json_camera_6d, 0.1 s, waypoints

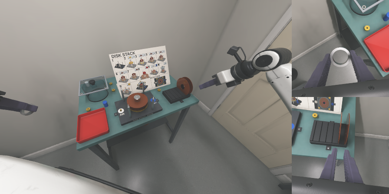R 321 -60 541, -21 20 96, 93 -27 26, 18. L -504 49 408, -1 35 94, 100 -1 1, 50. Base. Head 15 45. Camera 1369, 0 -71 -71
{"right": {"position": [0.321, -0.060, 0.541], "rotation": [-0.309, -0.942, 0.131, 0.927, -0.267, 0.263], "gripper": 0.018}, "left": {"position": [-0.504, 0.049, 0.408], "rotation": [-0.011, -0.938, 0.348, 1.000, -0.008, 0.010], "gripper": 0.050}, "base": [0.000, 0.000, 0.000], "head": [0.255, 0.783]}

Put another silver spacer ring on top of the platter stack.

{"right": {"position": [0.317, -0.063, 0.551], "rotation": [-0.300, -0.951, 0.074, 0.924, -0.270, 0.272], "gripper": 0.018}, "left": {"position": [-0.490, 0.045, 0.412], "rotation": [-0.010, -0.938, 0.347, 1.000, -0.007, 0.010], "gripper": 0.041}, "base": [0.000, 0.000, 0.000], "head": [0.244, 0.783]}
